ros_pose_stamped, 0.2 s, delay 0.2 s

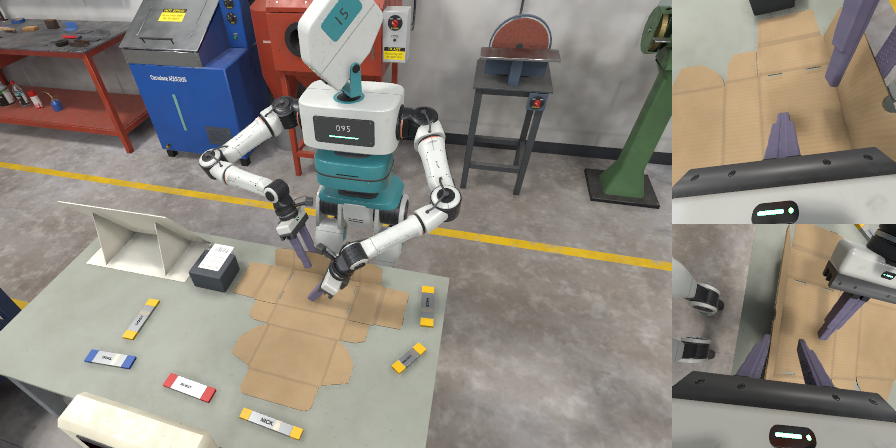R 421 -50 871, 17 39 -91, 98 0 18, 51. L 530 -9 819, 4 -56 -83, -100 -1 -4, 0. Base. Camera 1276 380 1869, -70 -27 -67, -30 95 -7
right_pose: {position: {x: 0.4213, y: -0.0501, z: 0.8709}, orientation: {x: -0.678, y: -0.703, z: -0.202, w: 0.076}}
right_gripper: {position: 0.0505}
left_pose: {position: {x: 0.5297, y: -0.0086, z: 0.8192}, orientation: {x: 0.675, y: -0.677, z: 0.220, w: 0.193}}
left_gripper: {position: 0.0000}
base: {forward: 0.0000, left: 0.0000, turn_left: 0.000}

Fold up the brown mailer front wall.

right_pose: {position: {x: 0.4849, y: -0.0590, z: 0.8550}, orientation: {x: -0.675, y: -0.699, z: -0.212, w: 0.106}}
right_gripper: {position: 0.0500}
left_pose: {position: {x: 0.5198, y: -0.0028, z: 0.7944}, orientation: {x: 0.679, y: -0.681, z: 0.193, w: 0.194}}
left_gripper: {position: 0.0001}
base: {forward: -0.0002, left: -0.0001, turn_left: 0.000}
